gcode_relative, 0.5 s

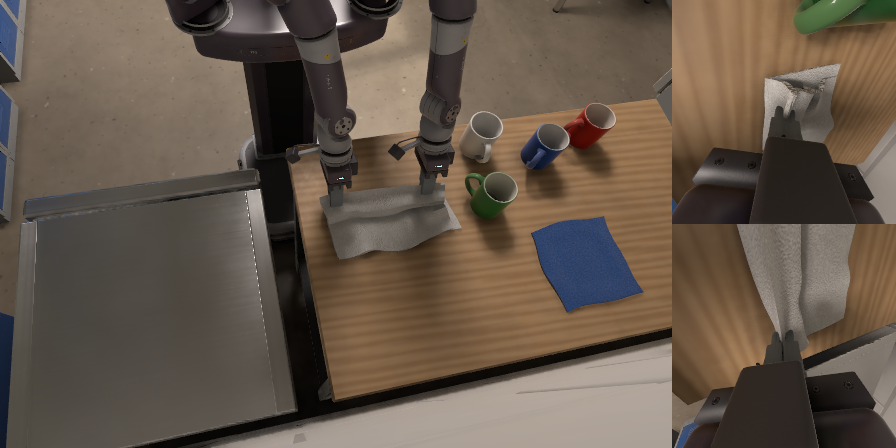R 450 36 71, 33 0 -94, 94 1 33, 6. L 456 252 69, 35 2 -94, 94 -7 35, 3. Camera 875 -119 987, -37 14 -92, 20 98 7

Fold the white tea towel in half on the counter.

T1 G91 G1 X-21.8 Y-0.1 Z-14.9 A-0.2 B0.7 C0.0 S3.0
T2 G91 G1 X-20.9 Y-0.7 Z-15.4 A-0.9 B1.1 C-0.4 S4.8
